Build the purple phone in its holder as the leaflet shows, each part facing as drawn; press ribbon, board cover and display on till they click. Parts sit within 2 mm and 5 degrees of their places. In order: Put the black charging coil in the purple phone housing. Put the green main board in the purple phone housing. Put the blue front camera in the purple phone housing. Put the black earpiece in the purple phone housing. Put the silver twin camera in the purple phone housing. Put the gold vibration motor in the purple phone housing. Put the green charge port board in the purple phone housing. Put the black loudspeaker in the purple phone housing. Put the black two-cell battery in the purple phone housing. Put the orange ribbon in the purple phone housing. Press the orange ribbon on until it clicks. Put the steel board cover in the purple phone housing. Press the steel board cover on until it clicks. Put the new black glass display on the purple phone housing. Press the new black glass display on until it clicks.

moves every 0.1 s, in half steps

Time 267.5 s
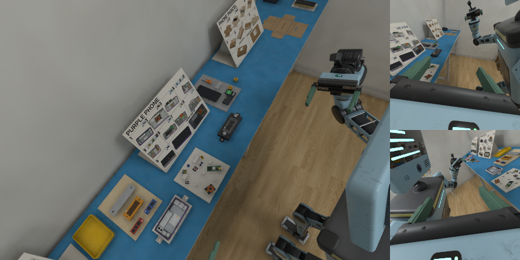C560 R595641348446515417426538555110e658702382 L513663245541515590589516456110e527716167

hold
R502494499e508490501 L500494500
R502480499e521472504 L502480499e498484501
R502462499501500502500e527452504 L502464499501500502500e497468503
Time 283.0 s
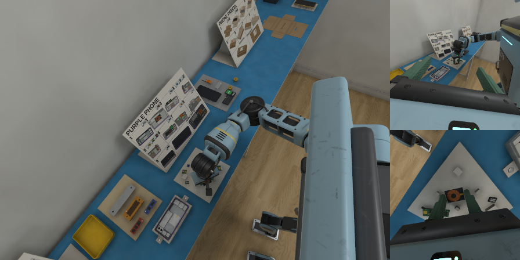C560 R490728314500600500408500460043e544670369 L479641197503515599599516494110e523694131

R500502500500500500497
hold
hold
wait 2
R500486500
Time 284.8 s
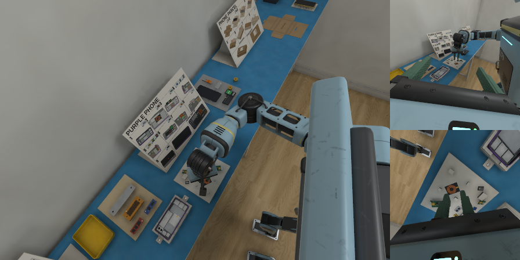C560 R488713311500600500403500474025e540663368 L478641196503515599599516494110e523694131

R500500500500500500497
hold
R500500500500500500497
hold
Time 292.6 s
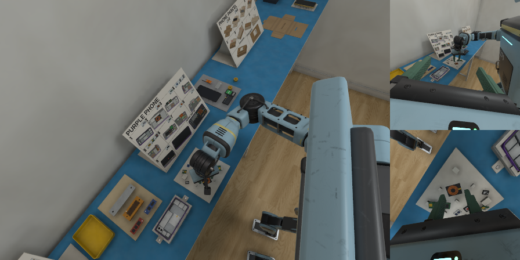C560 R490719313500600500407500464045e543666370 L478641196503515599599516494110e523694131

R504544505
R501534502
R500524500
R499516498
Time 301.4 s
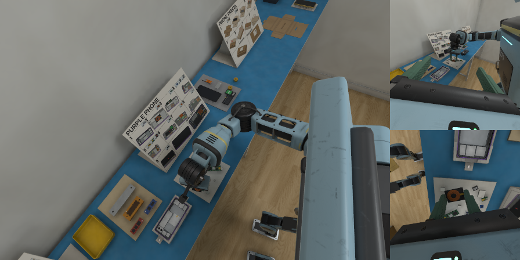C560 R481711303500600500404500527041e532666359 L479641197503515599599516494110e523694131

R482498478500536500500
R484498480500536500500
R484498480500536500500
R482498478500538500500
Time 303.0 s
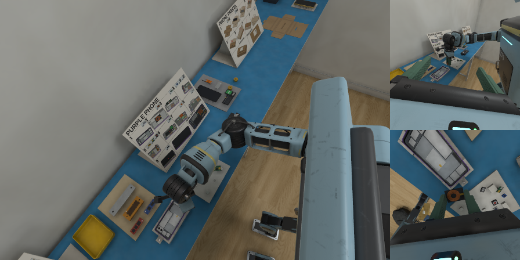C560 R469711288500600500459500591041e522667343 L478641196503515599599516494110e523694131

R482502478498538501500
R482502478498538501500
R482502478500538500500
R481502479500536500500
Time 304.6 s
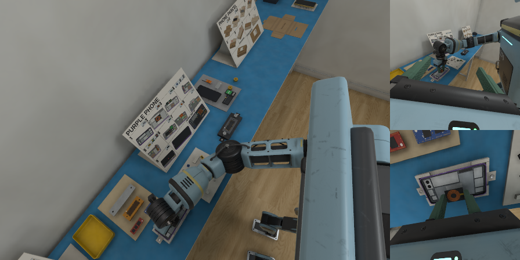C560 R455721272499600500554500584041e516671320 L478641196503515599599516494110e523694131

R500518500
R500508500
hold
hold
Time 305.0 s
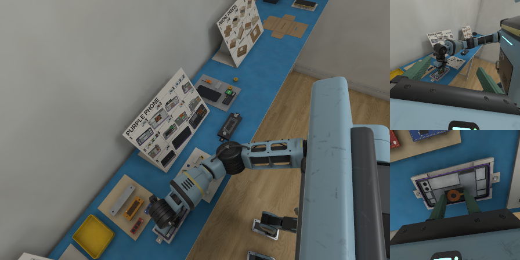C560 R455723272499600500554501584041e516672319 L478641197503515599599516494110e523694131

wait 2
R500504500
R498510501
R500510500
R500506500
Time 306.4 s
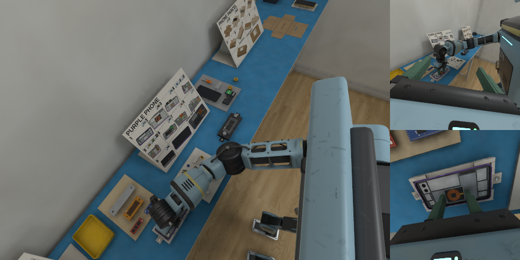C560 R455725272499600500555500584045e517672319 L478641197503515599599516494110e523694131

R500494500
hold
hold
hold
R500486500500500500489
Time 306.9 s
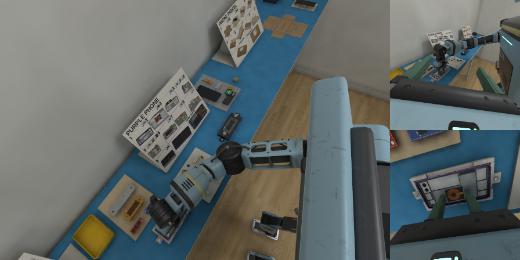C560 R455724272499600500555500584045e516672319 L478641197503515599599516494110e523694131

R503468503
R509448514503496503500
R519438526504492505500
R537450549506486508500e517502569
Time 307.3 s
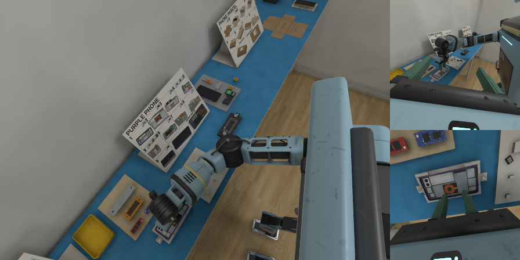C560 R457714275497600501552500585034e516669325 L478641196503515599599516494110e523694131

R552474571508480509500e531502596
R561488585509476511500e541492611
R561490585509474514500e548490608
R561496582507474512500
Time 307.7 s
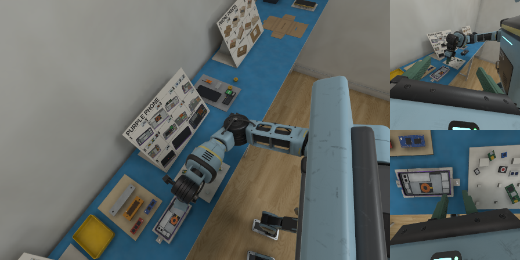C560 R470710294485599506535499594034e524668347 L478641197503515599599516494110e523694131

R561498582507476512500
R561500582507476512500
R561504582506476513500
R561506582506476513500
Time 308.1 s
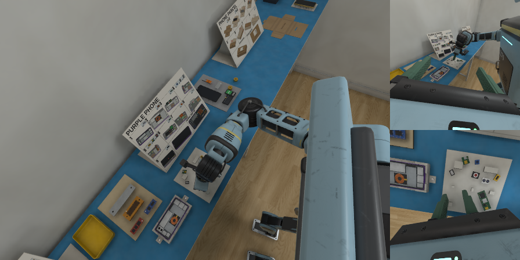C560 R483710311474596507518497598034e540668366 L478641196503515599599516494110e523694131

R560510580504476515500
R556516573504478515500
R552524564504480512500
R535536544502486506500
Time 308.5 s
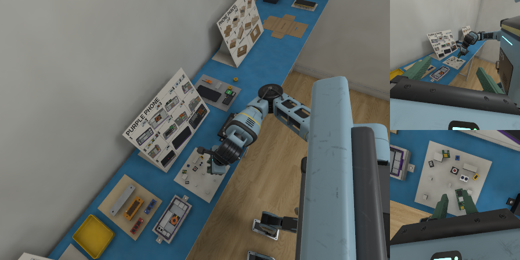C560 R495714326464593505502495600034e563667381 L479641197503515599599516494110e523694131

R519542521500494503500
R507534505
R503518500
R500506500
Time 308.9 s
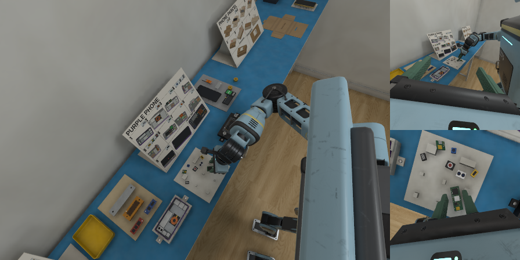C560 R497720327463593504501496600034e568669383 L478641196503515599599516494110e523694131

hold
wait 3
R503512500498500501495
R506522501496502501500
R506526501496502501500
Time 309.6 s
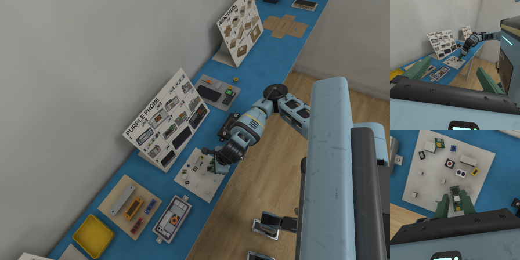C560 R497722328463593503502497600029e570670383 L478641196503515599599516494110e523694131

R504522502497500503500
R503516500498500501500
R500506500
hold
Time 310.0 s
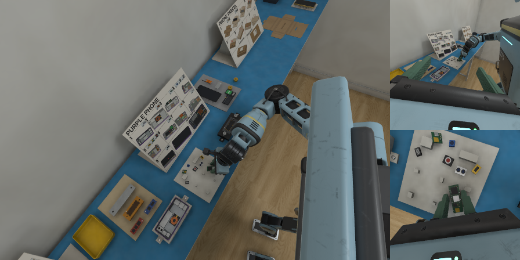C560 R498725328462592502502499600029e571671383 L479641197503515599599516494110e523694131

hold
R500500500500500500497
hold
R500500500500500500497
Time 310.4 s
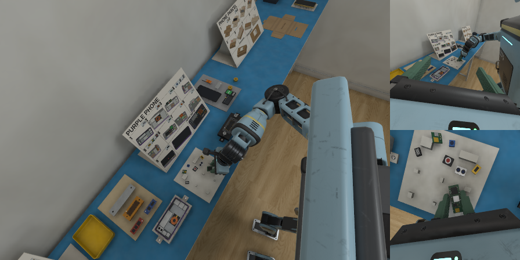C560 R498725328462592502502499600024e571671383 L479641197503515599599516494110e523694131

hold
R500500500500500500497
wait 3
R500484500
R496464498
R485440494500496500500
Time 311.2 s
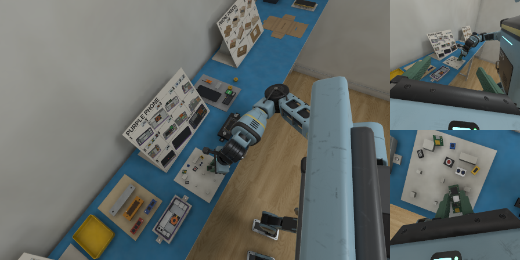C560 R498723328462592502502499600024e571670383 L478641197503515599599516494110e523694131

R473428483501490502500
R455442460503480503500
R440466438503468503500
R432482429504462505500
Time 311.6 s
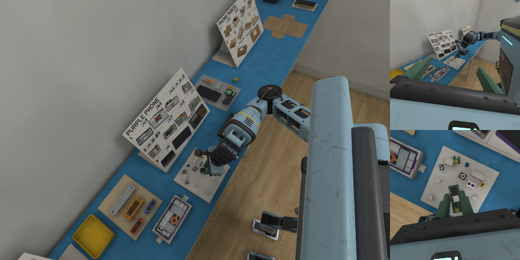C560 R488710320460592497488497599024e560668380 L479641197503515599599516494110e523694131

R430488426502462506500
R432492426502462506500e430498458
R432494426502462506500e434494456
R432496426501462507500
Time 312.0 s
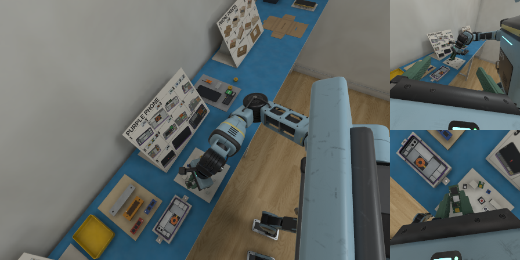C560 R475708306459590489463495593024e544668370 L479641197503515599599516494110e523694131

R434500428501462507500
R434502428501462507500
R434504428499462506500
R434506428498460507500
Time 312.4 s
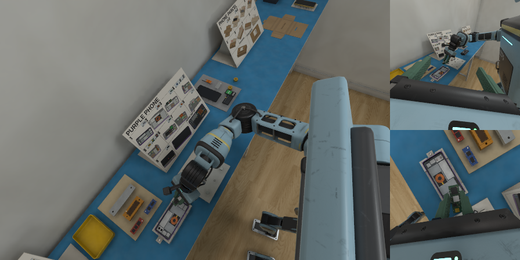C560 R461708290460589478439492579024e532668358 L479641197503515599599516494110e523694131

R435510426498462507500
R439520431498464507500
R447534440498468507500
R465548464498480504500
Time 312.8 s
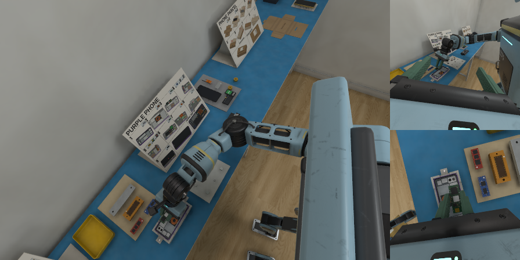C560 R446713273465587465418489556024e523669343 L478641196503515599599516494110e523694131

R487552487
R498542501
R501522502
R500508500
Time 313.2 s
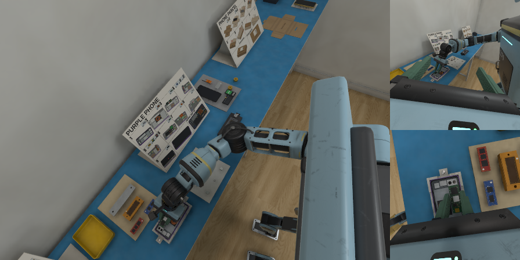C560 R444721271465587464416489554024e523673340 L479641197503515599599516494110e523694131

R500504500
hold
hold
hold
R500504500
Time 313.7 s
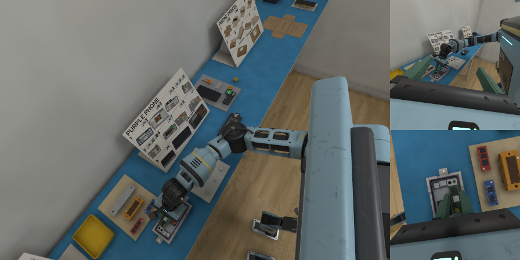C560 R444722271465586464417489554024e523673340 L479641197503515599599516494110e523694131

R498508501
R500508500
R500506500
hold
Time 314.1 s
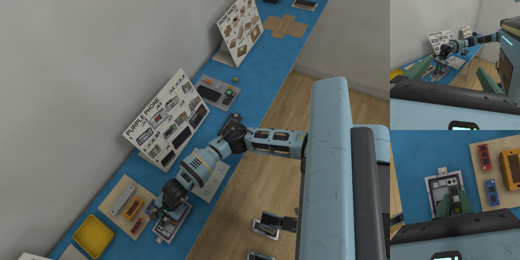C560 R444723271465586464417489554024e523674340 L479641197503515599599516494110e523694131

hold
R500500500500500500504
hold
hold
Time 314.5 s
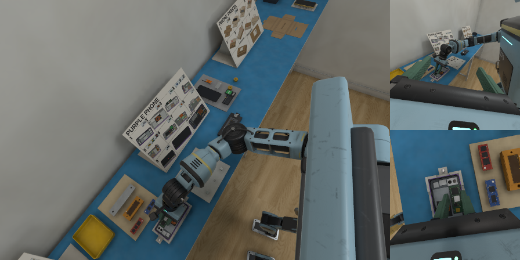C560 R444723271465586464416489554028e523674340 L479641196503515599599516494110e523694131

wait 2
R498496501
R498494501
R500494500
hold
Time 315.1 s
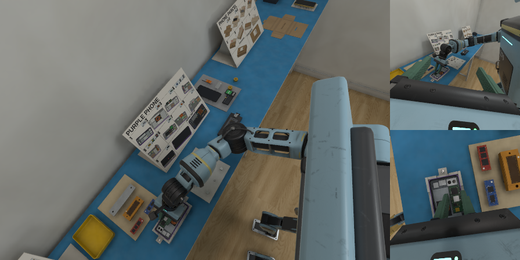C560 R444722271465586464417489554028e523673340 L478641197503515599599516494110e523694131

hold
hold
R500484500500500500495
R503466503
R508446519502498499500
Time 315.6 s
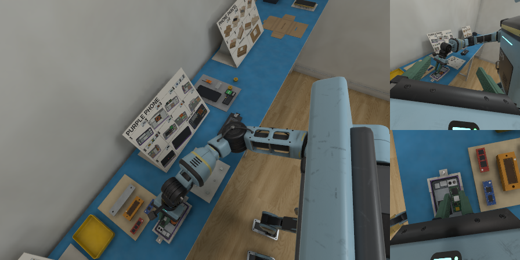C560 R444719272465586464417489554023e523672341 L478641197503515599599516494110e523694131

R516440539502496496500
R527454568503494495500
R537478591504492492500
R540492601504490492500
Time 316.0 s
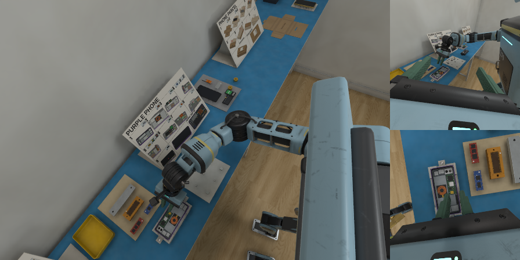C560 R450710285470589465414491550023e527667352 L478641196503515599599516494110e523694131

R540496604505488491500
R540500604504490489500
R540502604505490491500
R540508601505490491500
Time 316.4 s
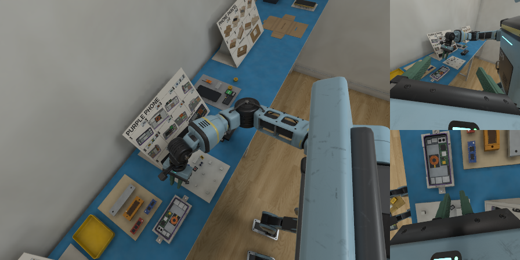C560 R459709308478591466410495543023e537665365 L478641196503515599599516494110e523694131

R540512601505490491500
R538520598505490491500
R534528586505490493500
R521542555503494495500
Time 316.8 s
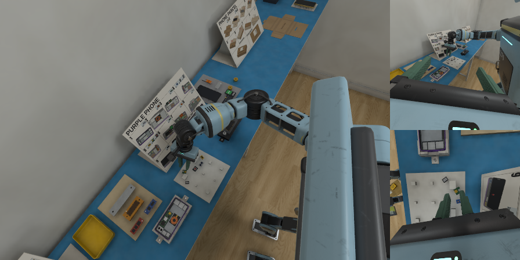C560 R466712326486594468407499537023e546664373 L479641197503515599599516494110e523694131

R509550524
R503538503e502508499
R500520500
R498506501
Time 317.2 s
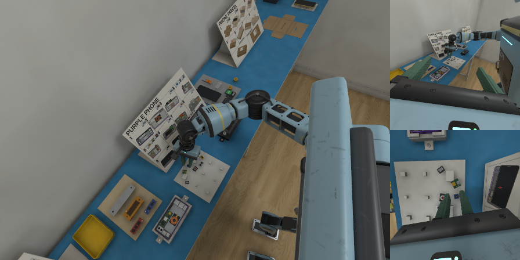C560 R468721331488594468407500535023e548666374 L478641196503515599599516494110e523694131

hold
hold
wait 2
R502510499500500500495
R502522499
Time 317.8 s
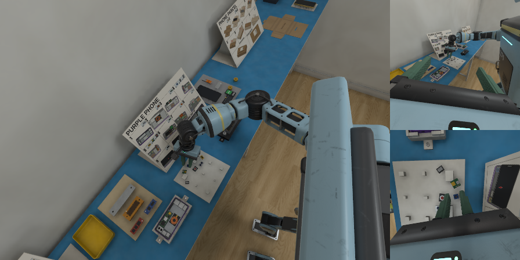C560 R468722331488594468407500536020e548666373 L479641196503515599599516494110e523694131

R500528500
R500524500
R500514500
hold
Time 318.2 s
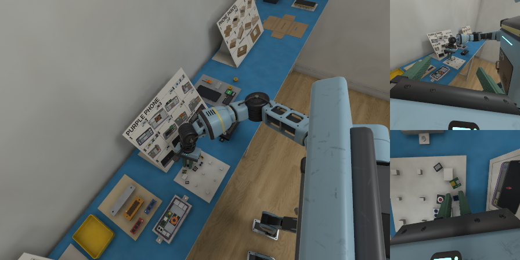C560 R468727331488594469407500536018e548669373 L478641197503515599599516494110e523694131

hold
R500500500500498500497
R500500500500498500496
R500500500500500500500
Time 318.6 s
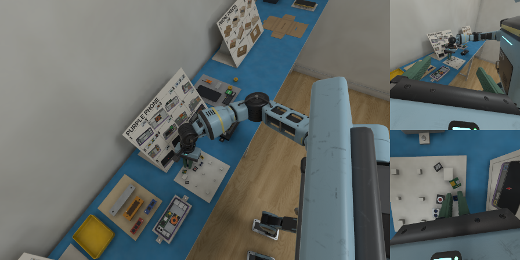C560 R468727331488594468406500535014e548669373 L478641197503515599599516494110e523694131

R500500500500500500497
hold
R500500500500500500497
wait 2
R500486500
R500466500
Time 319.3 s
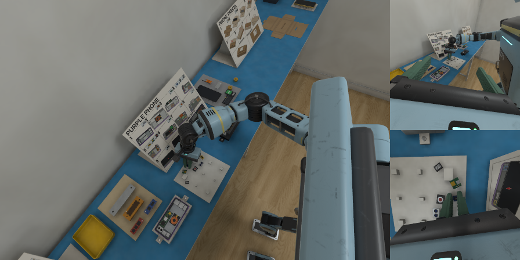C560 R468726331488594468406500535012e548668373 L478641197503515599599516494110e523694131

R499442496
R496430483500502500500
R487438452500504497500
R478460422499506496500
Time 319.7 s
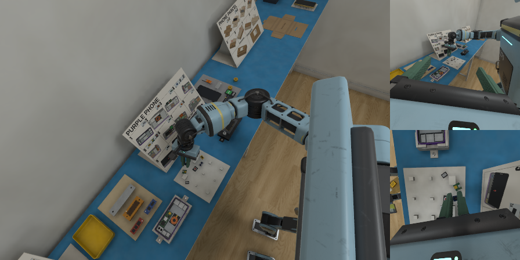C560 R467713327488594469407500536012e545663373 L479641197503515599599516494110e523694131

R473478406498508494500
R472488402498510494500
R471490397497510497500
R472494399497508497500
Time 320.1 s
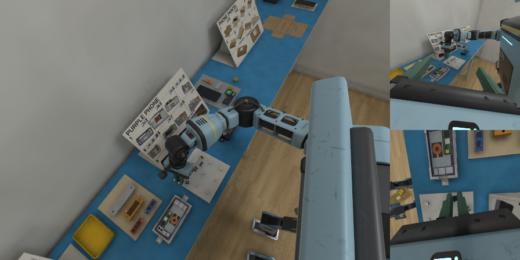C560 R462709308489594468409504542012e533663362 L478641197503515599599516494110e523694131

R472496399497508497500
R471498400497508497500
R471502400497510497500
R472506399497510497500
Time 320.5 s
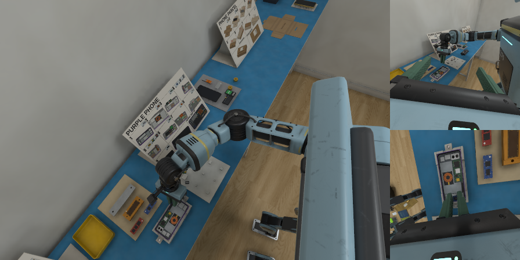C560 R455709284490594467413507548012e523663347 L478641197503515599599516494110e523694131

R471508397497508497500
R472510402497508497500
R474522410497508497500
R479536427497506497500
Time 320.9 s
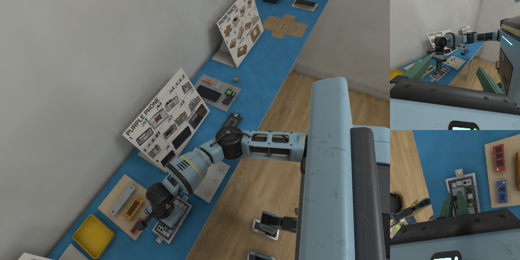C560 R449712263490594466416511553012e515663328 L478641196503515599599516494110e523694131

R488548456499504498500
R495550484
R499536498
R501518502498500501500
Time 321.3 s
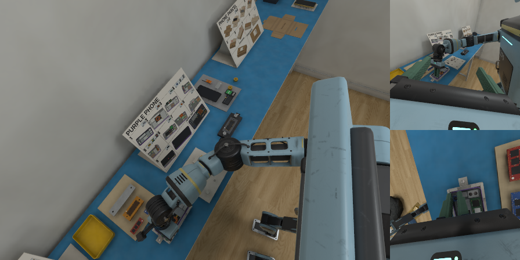C560 R447721257491593466417512555012e515667321 L478641197503515599599516494110e523694131

R500506500
R500502500
hold
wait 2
R498504501
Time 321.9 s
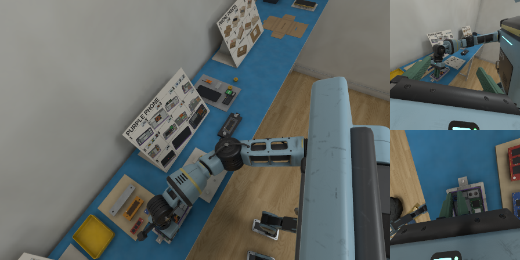C560 R447722257490593465417512554012e515667321 L479641197503515599599516494110e523694131

R497508500
R499508498
R500506500
hold
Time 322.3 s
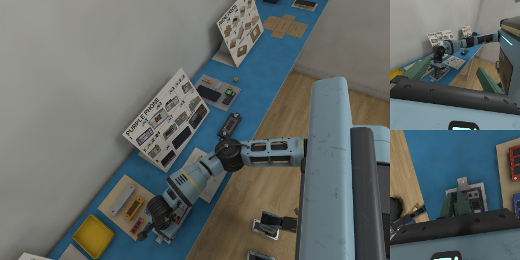C560 R447723257490593465417512554012e515668320 L478641196503515599599516494110e523694131

hold
R500500500
hold
R500500500500500500505
hold
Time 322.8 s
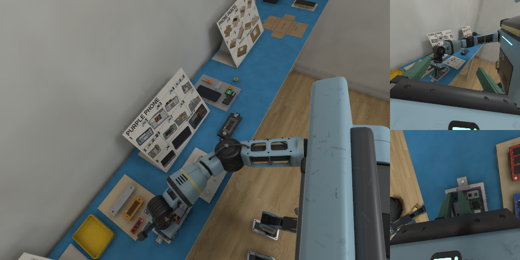C560 R447724257490593465417512554017e515668321 L479641197503515599599516494110e523694131

hold
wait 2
R500496500
R500492500
hold
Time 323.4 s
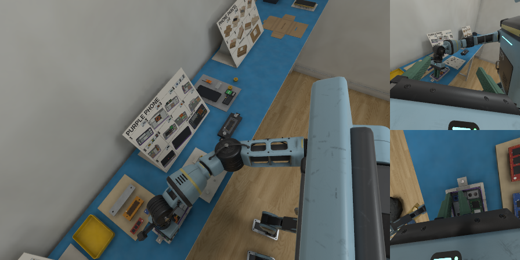C560 R447723257490593465417512554017e515668321 L478641197503515599599516494110e523694131

hold
hold
R500486500500500500511
R501468502
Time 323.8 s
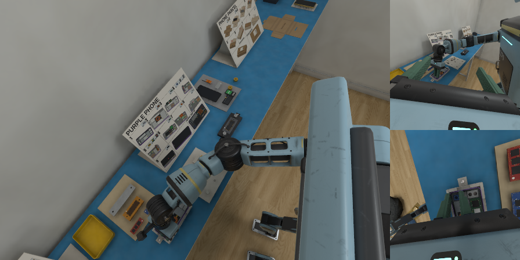C560 R447720257490593465417512555026e515667321 L478641197503515599599516494110e523694131

R506448513501496502500
R512440531501490502500
R523454561503480503500
R532476584504472505500
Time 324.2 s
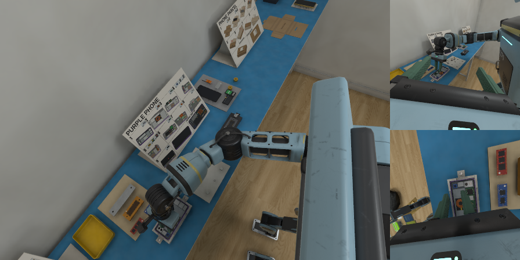C560 R450711264491594466413509548028e516662330 L479641196503515599599516494110e523694131

R537492596502470506500
R535494595501470504500
R538500595503468503500
R538504595502468506500
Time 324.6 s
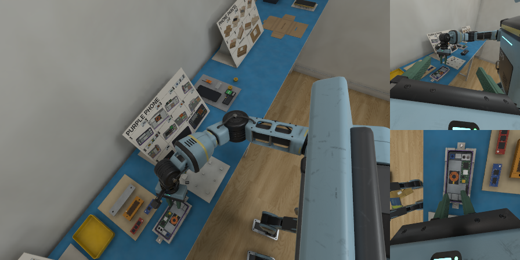C560 R459709287496594466403504524028e523663348 L478641196503515599599516494110e523694131

R537508596501468504500
R537512596501470504500
R532520584501472504500
R528532573501476504500
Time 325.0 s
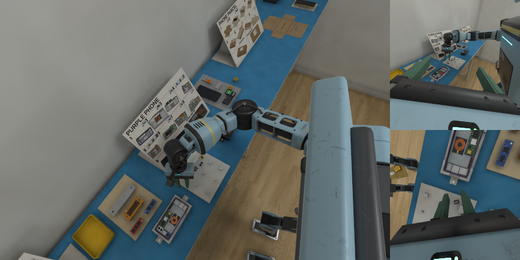C560 R466713306499594466400500502028e533664361 L479641197503515599599516494110e523694131

R516542546500484503500
R507546518
R501534504
R498516501
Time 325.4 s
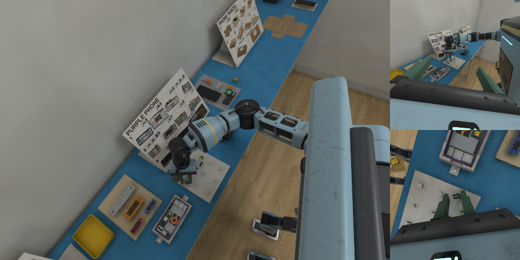C560 R468720311500594466400500498028e537668363 L478641197503515599599516494110e523694131

R500506500
hold
hold
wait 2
R500512500500500500495
